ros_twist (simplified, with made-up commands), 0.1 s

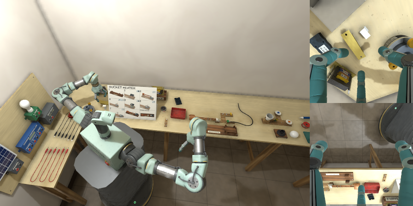R 330 -438 256, 0 0 -100, 0 100 0, 142, tips 0 -82 147, 71 41 147, -71 41 147. L 317 478 125, 0 0 -100, -91 -42 0, 66, tips 0 47 146, 33 -19 146, -33 -19 146. Base. Camera -201 -574 1300, 50 40 -77, 61 -79 -2

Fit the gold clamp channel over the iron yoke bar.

right_twist: {linear: {x: 0.000, y: 0.000, z: 0.000}, angular: {x: 0.00, y: 0.00, z: 0.00}}
right_gripper: {position: 0.142}
right_thumb: {thumb_x: 0.000, thumb_y: 0.000, thumb_z: 0.000}
right_index: {index_x: 0.000, index_y: 0.000, index_z: 0.000}
right_middle: {middle_x: 0.000, middle_y: 0.000, middle_z: 0.000}
left_twist: {linear: {x: 0.013, y: 0.020, z: -0.016}, angular: {x: -0.02, y: 0.02, z: 0.08}}
left_gripper: {position: 0.066}
left_thumb: {thumb_x: 0.000, thumb_y: 0.000, thumb_z: 0.000}
left_index: {index_x: 0.000, index_y: 0.000, index_z: 0.000}
left_middle: {middle_x: 0.000, middle_y: 0.000, middle_z: 0.000}
cmd_vel: {linear: {x: 0.000, y: 0.000}, angular: {z: 0.00}}
